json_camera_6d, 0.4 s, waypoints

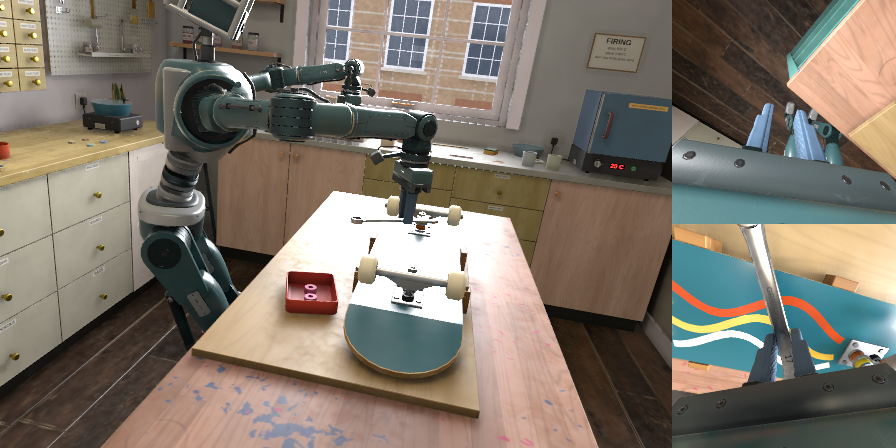R 160 -16 1154, -10 94 33, -27 -34 90, 18. L 41 -347 1820, -10 94 32, 27 34 -90, 26. Base. Camera 492, 10 -94 -32
{"right": {"position": [0.160, -0.016, 1.154], "rotation": [-0.958, -0.002, -0.286, -0.268, -0.341, 0.901], "gripper": 0.018}, "left": {"position": [0.041, -0.347, 1.820], "rotation": [0.958, 0.008, 0.285, 0.266, 0.341, -0.902], "gripper": 0.026}, "base": [0.000, 0.000, 0.000]}

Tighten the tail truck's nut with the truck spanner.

{"right": {"position": [0.138, 0.002, 1.094], "rotation": [-0.954, -0.186, 0.236, 0.282, -0.284, 0.917], "gripper": 0.000}, "left": {"position": [0.041, -0.347, 1.820], "rotation": [0.958, 0.007, 0.285, 0.266, 0.341, -0.902], "gripper": 0.026}, "base": [0.000, 0.000, 0.000]}
